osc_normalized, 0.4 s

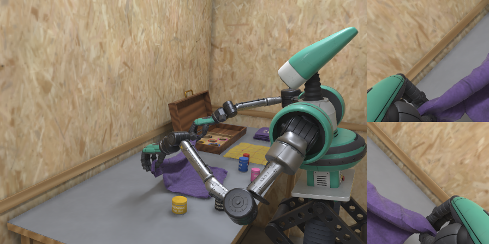R 591 -166 125, 26 8 -96, 92 28 28, 0, tips 18 45 122, 20 62 126, 4 59 126, -12 53 122, -28 54 109. L 588 228 123, 26 -8 -96, -92 28 -27, 0, tips 14 -40 124, 22 -49 125, 6 -49 127, -12 -47 122, -28 -49 109. Base. Camera -141 1411 690, 44 -86 -26, -89 -46 2

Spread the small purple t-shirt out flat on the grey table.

[0.218, 0.001, -0.145, 0.018, -0.038, -0.064, 1.00, 0.000, 0.000, 0.000, 0.000, 0.000, 0.000, 0.000, 0.000, 0.000, 0.000, 0.000, 0.000, 0.000, 0.000, 0.000, 0.222, -0.002, -0.145, 0.004, -0.036, 0.063, 1.00, 0.000, 0.000, 0.000, 0.000, 0.000, 0.000, 0.000, 0.000, 0.000, 0.000, 0.000, 0.000, 0.000, 0.000, 0.000, 0.000, 0.000, 0.000]
